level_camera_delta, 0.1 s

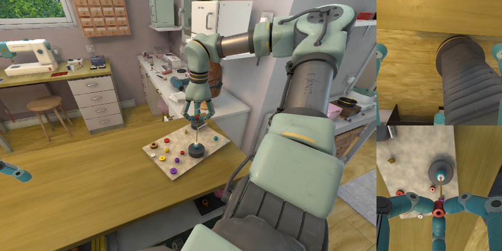R 33 352 528, 0 100 1, 3 1 -100, 15, tips 0 -16 132, 13 7 132, -14 7 132. L -363 271 139, 0 100 0, 55 0 84, 142, tips 0 82 147, 71 -41 147, -71 -41 147. Head -57 36. Camera 534, 0 59 81, 100 0 0

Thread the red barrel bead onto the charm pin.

R504503497499500499485t500505497i494497496m506496496 L499501501
